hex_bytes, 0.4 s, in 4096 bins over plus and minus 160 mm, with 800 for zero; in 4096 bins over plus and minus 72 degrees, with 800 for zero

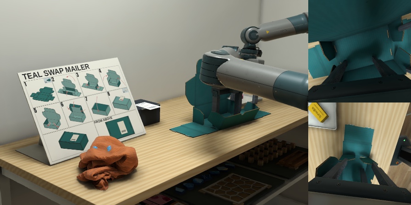R 371 477 1870, -8 98 -17, 67 -7 -74, 97. L 287 539 1765, 0 100 1, 82 0 57, 99. Base. Camera 554, 0 26 97, 100 -1 0

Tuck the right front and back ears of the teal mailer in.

8027AE8238498017F257A800800800800800800390800800800
